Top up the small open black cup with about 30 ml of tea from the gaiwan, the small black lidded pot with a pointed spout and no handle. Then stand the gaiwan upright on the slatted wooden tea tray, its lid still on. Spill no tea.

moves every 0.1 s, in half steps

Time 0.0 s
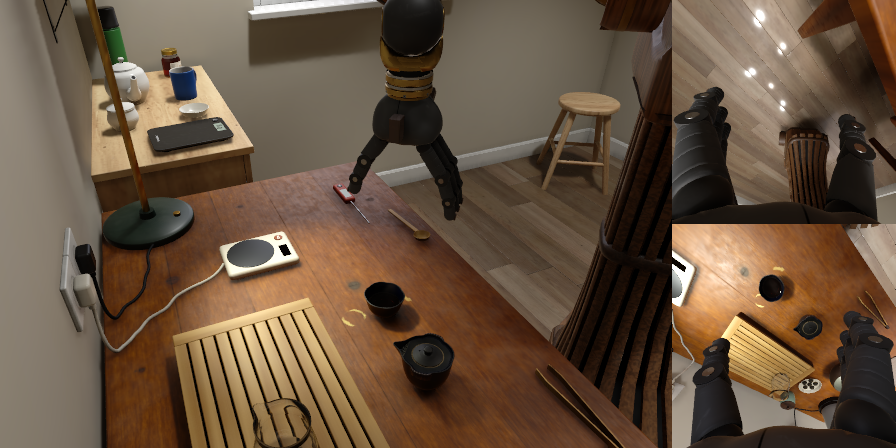C533 R521587409500600500592500461126t500425645i523574647m500574647r477574647e533484481 L663647286500600500408500538126t500576645i523426647m500426647r477426647e696576365

hold
R500494500 L500494500
R500480500e500482500 L500480500e500482500
R500464500e500464500 L500464502e500466500
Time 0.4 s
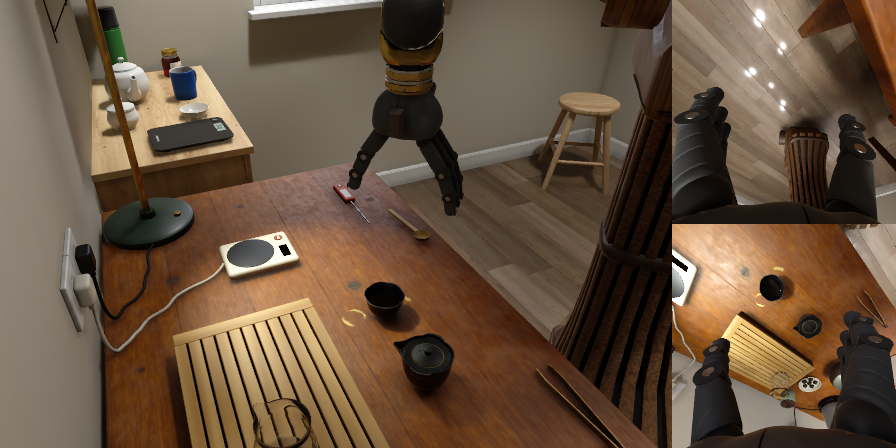C533 R521585409500600500592500461126t500425645i523574647m500574647r477574647e533482481 L663645286500600500408500538126t500576645i523426647m500426647r477426647e696574365

R502452502e500456502 L500452502e500458502
R502450502e500458504 L502450502e500460502
R500454502e500460502 L500452500e500460500
R500458500e500460500 L500460500e500460500
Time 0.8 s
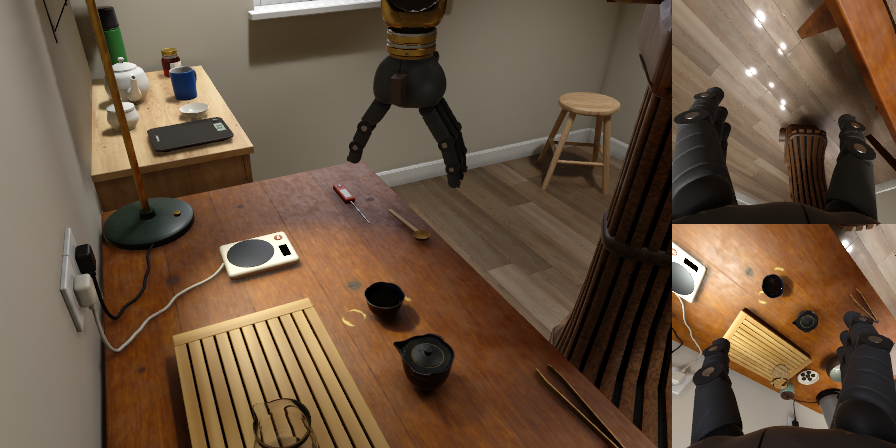C533 R521574409500600500592500462126t500425645i523574647m500574647r477574647e533473481 L663634286500600500408500538126t500576645i523426647m500426647r477426647e696565365

R500464500e500462498 L500466500e500460500
R500478500e498466494 L500476500e500460498
hold
hold
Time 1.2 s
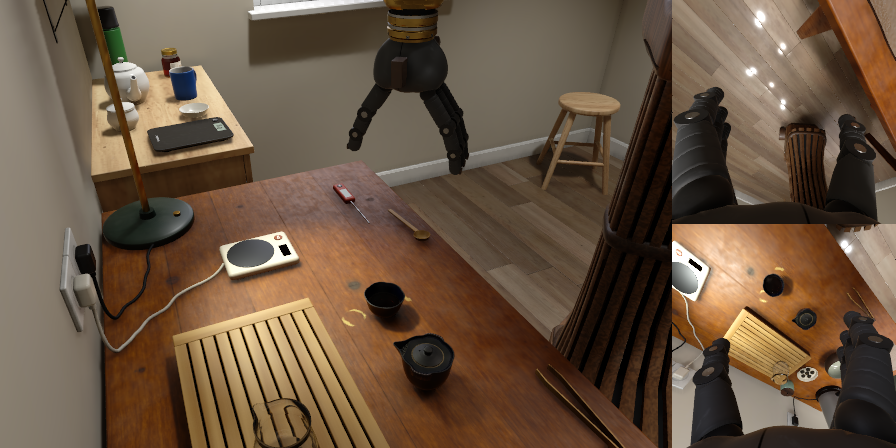C533 R521570409500600500592500462126t500425645i523574647m500574647r477574647e533466480 L663630286500600500408500538126t500576645i523426647m500426647r477426647e696558364

hold
hold
hold
R502502500498504498500
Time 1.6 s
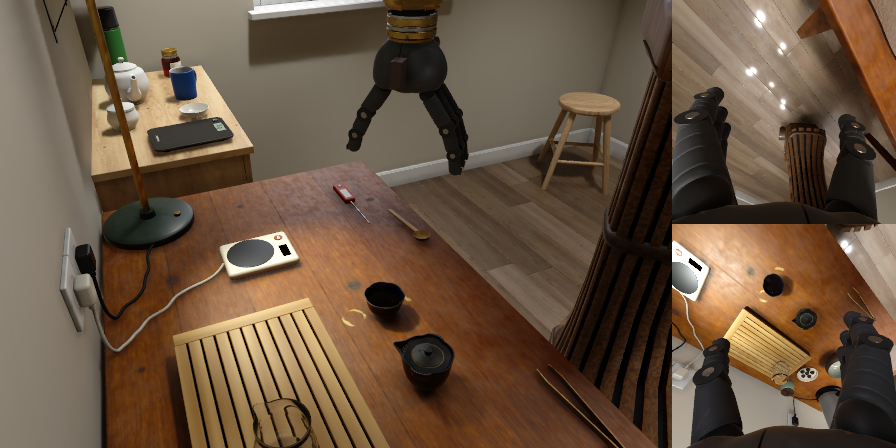C533 R521570409500600500592500461126t500425645i523574647m500574647r477574647e533466480 L663630286500600500408500538126t500576645i523426647m500426647r477426647e696558365

R502506496494508494500
R500516490488520488500
R500526484481532480500
R497534480477540475500t500504502i500498501m500498501r500498501
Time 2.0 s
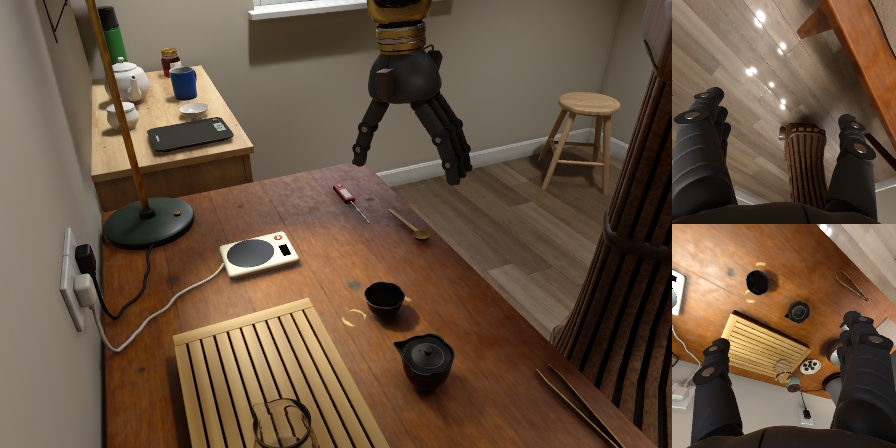C533 R521574405511599488582484446126t500425645i523574647m500574647r477574647e531472484 L663630286500600500408500538126t500576645i523426647m500426647r477426647e696558365

R497538478475548471500t500501500i500500499m500500499r500500499
R497540476473552467500t500506502i500497501m500497501r500497501
R497540476473554465500t500500499i500499499m500499499r500499499
R499540478473554463500t500505502i500497501m500497501r500497501
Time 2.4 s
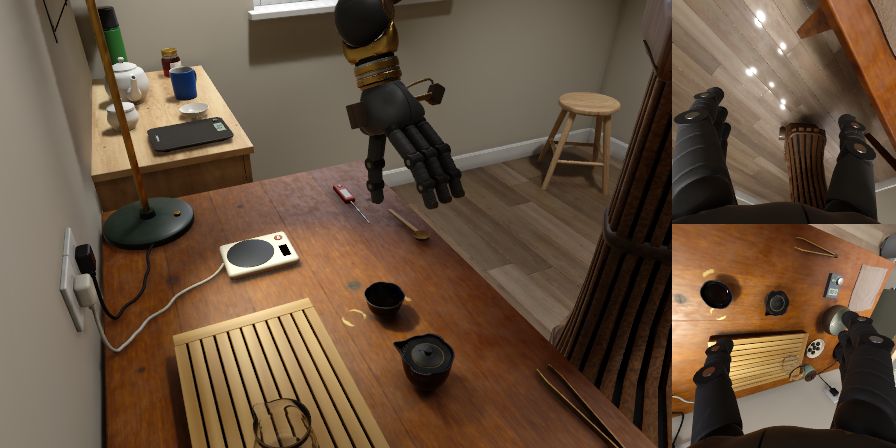C533 R521582400524591465553458426125t500428646i523572647m500572647r477572647e527486492 L663630286500600500408500538126t500576645i523426647m500426647r477426647e696558364

R499540480473556463500t500499499i500499500m500499500r500499500
R500540482473556463500t500504501i500498501m500498501r500498501
R502538482473554463500t500499498i500500499m500500499r500500499e514604560
R504530486477544471500t500503501i500498501m500498501r500498501e509562534
